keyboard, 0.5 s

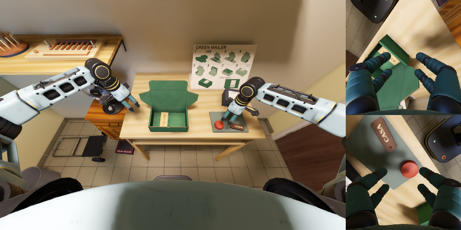R 311 549 330, 0 100 0, -64 0 -77, 57, tips 19 -37 131, 19 36 131, -19 37 131, -19 -37 131. L -212 477 360, 24 97 2, -68 16 71, 44, tips 19 30 131, 19 -30 131, -19 -30 131, -19 31 131. Base. Head 0 58. Camera 1524, 0 85 53, 100 0 0

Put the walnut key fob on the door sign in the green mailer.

R> d64 f27 s13 q20
